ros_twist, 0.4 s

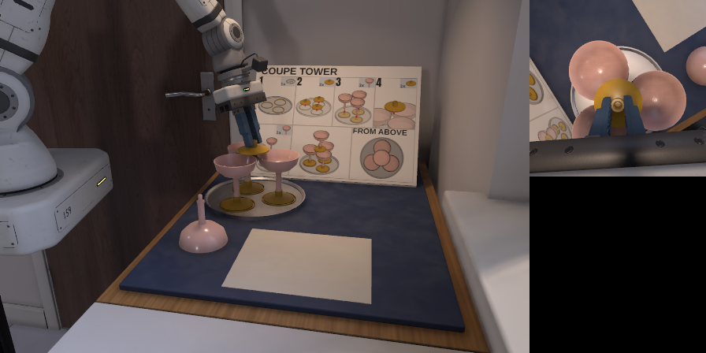R 495 178 152, 27 -20 -94, -60 -80 0, 16. Camera 582 -761 422, -6 93 -35, 100 6 -2

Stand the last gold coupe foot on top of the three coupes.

twist: {linear: {x: 0.001, y: -0.001, z: -0.014}, angular: {x: 0.02, y: 0.00, z: 0.00}}
gripper: {position: 0.011}
